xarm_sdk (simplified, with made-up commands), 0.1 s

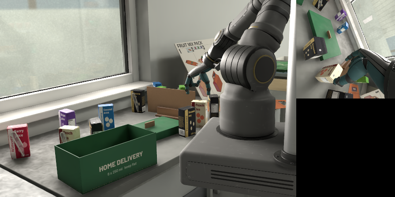R 284 -352 137, 1 -22 -98, 100 2 0, 43, tips 13 1 105, 13 77 105, 5 36 62. Base. Camera -62 855 408, 40 -89 -23, -91 -40 -4
arm.set_servo_cartesian([284.4, -352.2, 137.4, 179.9, 12.5, 90.8])
arm.set_gripper_position(455)
arm.move_thumb(12.7, 1.0, 104.5)
arm.move_index(12.9, 77.1, 105.3)
arm.move_middle(5.1, 36.3, 62.3)
base.move(0.0, 0.0, 0.0)

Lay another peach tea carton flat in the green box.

arm.set_servo_cartesian([283.0, -355.6, 137.2, 180.0, 12.9, 90.3])
arm.set_gripper_position(456)
arm.move_thumb(12.7, 1.1, 104.5)
arm.move_index(13.0, 77.1, 105.3)
arm.move_middle(5.2, 36.2, 62.1)
